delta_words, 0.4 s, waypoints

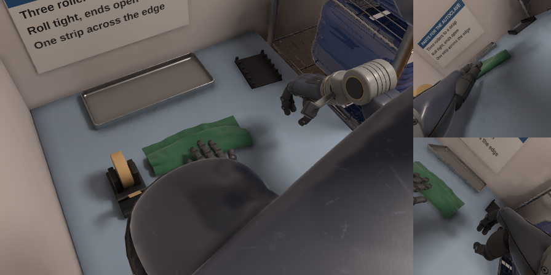R 181 703 622, -5 100 7, -55 -9 83, 24, tips 15 27 124, 24 66 125, 6 66 125, -10 40 66, -21 39 59. L 8 812 507, -19 90 40, 40 44 -80, 29, tips 55 -104 74, 27 -143 97, 4 -154 102, -18 -144 98, -40 -123 85. Base. Camera 1643, -3 78 62, 100 3 0

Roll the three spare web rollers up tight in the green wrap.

R left 50 away 30 ccw 10 tipright 1 open 12t500494500i500506500m500506500r500500501l500500500 L right 0 close 1t500501500i500501500m500501499r500500500l500501501 B499500500
